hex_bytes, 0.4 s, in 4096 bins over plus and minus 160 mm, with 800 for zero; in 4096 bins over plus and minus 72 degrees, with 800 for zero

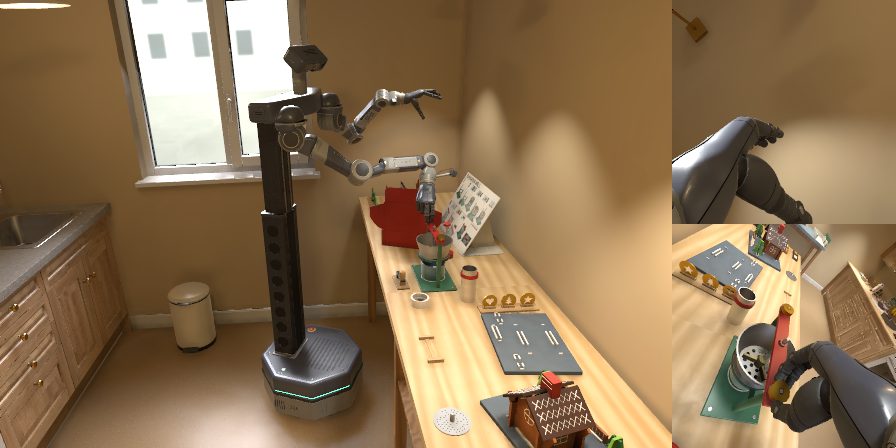R 353 717 1838, 0 100 0, -22 1 -98, 20, tips 13 29 124, 24 64 125, 6 64 125, -10 42 56, -22 42 51. L 439 344 2336, 76 64 -4, -64 76 4, 96, tips 15 12 123, 21 -106 124, 4 -106 125, -13 -107 122, -28 -104 102. Base. Camera 942, -1 37 93, 100 4 0

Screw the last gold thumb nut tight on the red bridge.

80580B7FD80080366BC427CC6EA85581688E8248038848278008008008008008007FC800803800800800000800800800800800800800800800800800800800800800800800800
